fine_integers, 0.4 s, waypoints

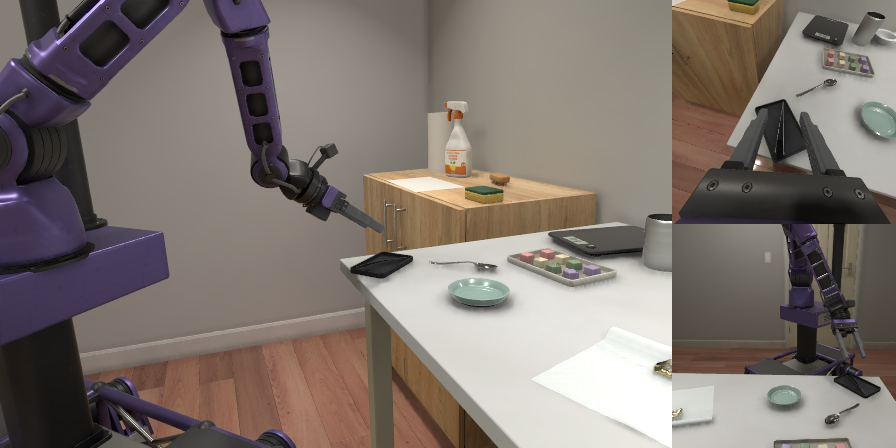R 293 503 837, 45 68 -58, 84 -54 1, 47. Camera 714 -341 1063, -50 84 -23, 87 50 -6
29328,50258,83652,-21603,-11798,-11242,4686

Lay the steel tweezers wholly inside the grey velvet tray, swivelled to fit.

28343,48797,85687,-21636,-11802,-11233,7966
